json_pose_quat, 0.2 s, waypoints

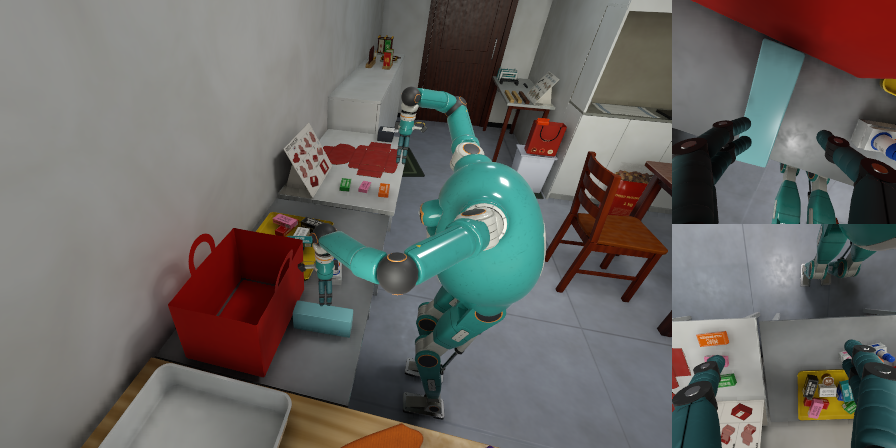R 298 -321 392, 0 0 -100, 0 100 0, 126, tips 0 -75 146, 12 74 147, -12 74 147. L 467 304 137, 0 -1 -100, 32 -95 1, 72, tips 0 45 146, 12 -44 147, -12 -44 147. Base. Camera 254 1112 986, 18 -80 -57, -97 -24 3
{"right": {"position": [0.298, -0.321, 0.392], "rotation": [0.001, 0.000, 1.000, -0.002], "gripper": 0.126, "thumb": [0.000, -0.075, 0.146], "index": [0.012, 0.074, 0.147], "middle": [-0.012, 0.074, 0.147]}, "left": {"position": [0.467, 0.304, 0.137], "rotation": [0.004, 0.986, 0.164, -0.002], "gripper": 0.072, "thumb": [0.000, 0.045, 0.146], "index": [0.012, -0.044, 0.147], "middle": [-0.012, -0.044, 0.147]}, "base": [0.000, 0.000, 0.000]}

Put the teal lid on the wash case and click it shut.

{"right": {"rotation": [0.000, 0.000, 1.000, 0.000]}, "left": {"position": [0.465, 0.321, 0.128], "rotation": [0.001, 0.996, 0.086, 0.001]}}
